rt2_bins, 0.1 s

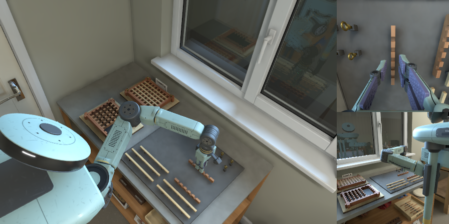R 724 -90 67, 0 0 -100, -99 -14 0, 27. Base. Camera 141 -542 1250, 41 52 -75, 81 -58 4

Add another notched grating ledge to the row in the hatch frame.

0 128 128 125 128 128 128 199 128 128 128
